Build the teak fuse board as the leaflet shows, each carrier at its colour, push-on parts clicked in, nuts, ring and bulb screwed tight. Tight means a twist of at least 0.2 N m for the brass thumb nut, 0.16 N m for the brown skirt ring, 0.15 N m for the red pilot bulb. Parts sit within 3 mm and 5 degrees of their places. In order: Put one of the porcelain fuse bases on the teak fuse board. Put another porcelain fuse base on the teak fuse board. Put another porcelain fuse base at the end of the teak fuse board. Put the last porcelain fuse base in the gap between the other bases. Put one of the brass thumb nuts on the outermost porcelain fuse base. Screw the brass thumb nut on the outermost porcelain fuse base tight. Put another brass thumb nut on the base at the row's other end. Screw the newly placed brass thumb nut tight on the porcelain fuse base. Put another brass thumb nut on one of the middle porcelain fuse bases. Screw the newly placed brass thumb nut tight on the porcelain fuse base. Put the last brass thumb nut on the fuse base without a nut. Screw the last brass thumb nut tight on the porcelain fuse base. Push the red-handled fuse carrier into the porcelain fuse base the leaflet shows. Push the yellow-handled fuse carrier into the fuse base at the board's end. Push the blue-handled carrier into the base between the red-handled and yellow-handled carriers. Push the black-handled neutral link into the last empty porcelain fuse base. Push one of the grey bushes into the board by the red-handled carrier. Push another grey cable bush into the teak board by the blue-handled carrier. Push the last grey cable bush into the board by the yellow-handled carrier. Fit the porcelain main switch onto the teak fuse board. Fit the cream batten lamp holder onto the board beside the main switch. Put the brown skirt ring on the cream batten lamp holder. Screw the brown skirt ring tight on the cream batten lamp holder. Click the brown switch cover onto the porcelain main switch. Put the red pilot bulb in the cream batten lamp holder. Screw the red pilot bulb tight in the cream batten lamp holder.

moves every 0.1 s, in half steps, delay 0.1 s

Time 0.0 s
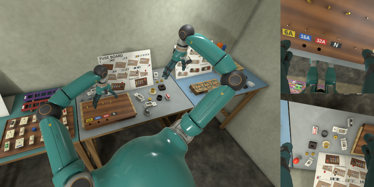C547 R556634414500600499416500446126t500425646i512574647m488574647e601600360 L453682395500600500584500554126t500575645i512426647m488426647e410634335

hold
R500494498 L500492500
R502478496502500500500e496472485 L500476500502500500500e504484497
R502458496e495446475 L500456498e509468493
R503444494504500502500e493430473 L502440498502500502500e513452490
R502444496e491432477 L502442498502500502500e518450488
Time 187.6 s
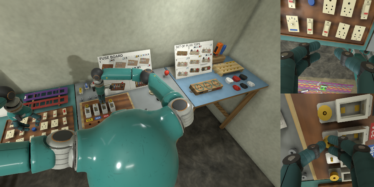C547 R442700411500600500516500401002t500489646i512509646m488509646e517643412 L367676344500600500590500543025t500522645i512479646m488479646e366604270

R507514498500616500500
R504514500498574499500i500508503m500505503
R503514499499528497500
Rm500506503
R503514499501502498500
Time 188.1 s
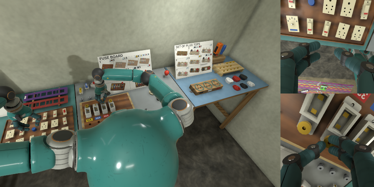C547 R443700411499600500443499418003t500489646i512510646m488509646e518645412 L367676344500600500590500543025t500522645i512479646m488479646e366603270

hold
hold
R503504499
R502496501499492497500m500507503
R500496500499450497500i500507503
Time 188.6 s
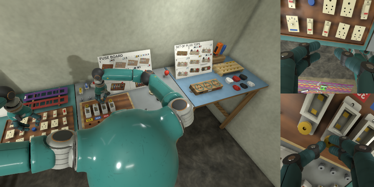C547 R443700411500600500444500417006t500489646i512513648m488512648e518645413 L367676344500600500590500543025t500522645i512479646m488479646e366604270

R496498500500406500500i500504502
R496500500500384500500i500496499m500500499
R496502500501378498500i500494498m500496498
R496500500500380500500i500494497m500495498
R496502499498378499500
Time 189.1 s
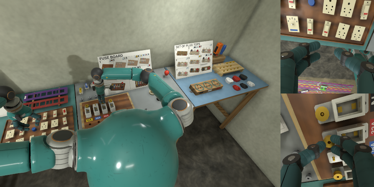C547 R442699411500600501529501404007t500489646i512513648m488513648e517642413 L367676344500600500590500543025t500522645i512479646m488479646e366603270

R497502497499378497500i500498499
R498502495500378500500
R498500495500380500500
R500500496498378499500
R500502496498378499500
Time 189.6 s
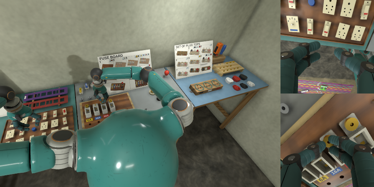C547 R441699410500600500600500495004t500489646i512510646m488511647e516639413 L367676344500600500590500543025t500522645i512479646m488479646e366603270

R501502496500378500500
R501500496500378500500
R503500497501380498500e502500501
R503502497501378498500
R503502497498378499500
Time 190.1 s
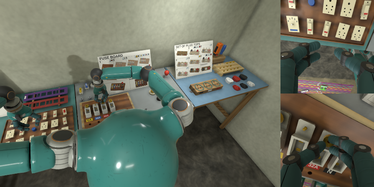C547 R442699409500600500557500582004t500489646i512510646m488511647e517638413 L367676344500600500590500543025t500522645i512479646m488479646e366603270

R504500500498380499500
R506500500500380500500
R506500502500378500500
R504500501499378497500
R504502501499380497500
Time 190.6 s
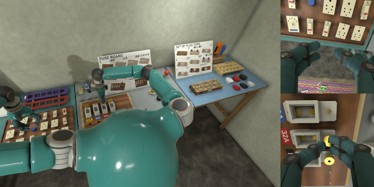C547 R443699409500600500451500587004t500489646i512510646m488511647e518636414 L367676344500600500590500543025t500522645i512479646m488479646e366603270

R501502503500386500500
R501508503500428500500
R502514501500480500500
R499514497500546500500
R500512496500596500500
